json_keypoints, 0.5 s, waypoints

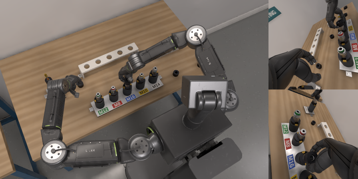R 465 48 152, -25 -17 -95, 78 54 -31, 33, tips 11 15 104, 20 61 105, 6 61 105, -8 34 49, -18 34 44. L 524 314 202, 0 0 -100, -70 71 0, 35, tips 12 -16 105, 20 -62 105, 6 -63 105, -8 -34 56, -18 -33 50. Base. Camera -79 367 1284, 38 -26 -89, -48 -87 5
{"right": {"points": [495.8, 67.7, 266.2, 444.5, 33.3, 159.9, 486.0, 61.9, 143.8], "thumb": [11.0, 15.2, 104.2], "index": [20.3, 60.5, 105.3], "middle": [5.6, 60.8, 105.0], "ring": [-7.8, 33.5, 49.0], "little": [-17.9, 34.2, 44.1]}, "left": {"points": [524.7, 313.5, 321.9, 505.2, 333.2, 202.0, 543.7, 294.5, 201.8], "thumb": [12.3, -15.5, 104.8], "index": [19.9, -62.5, 105.0], "middle": [5.8, -63.1, 105.3], "ring": [-8.1, -33.7, 55.5], "little": [-18.3, -32.9, 49.6]}, "base": [0.0, 0.0, 0.000]}

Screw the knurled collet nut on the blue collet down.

{"right": {"points": [491.3, 22.8, 267.1, 451.6, 58.1, 157.8, 478.8, 33.6, 146.7], "thumb": [15.2, 30.1, 101.2], "index": [19.2, 53.2, 103.3], "middle": [5.4, 51.5, 102.3], "ring": [-8.7, 34.9, 47.0], "little": [-18.0, 34.9, 42.9]}, "left": {"points": [524.3, 313.9, 322.0, 505.0, 333.4, 202.1, 543.3, 294.8, 201.9], "thumb": [12.4, -15.6, 104.9], "ring": [-8.1, -33.8, 55.0], "little": [-17.3, -33.3, 49.2]}}
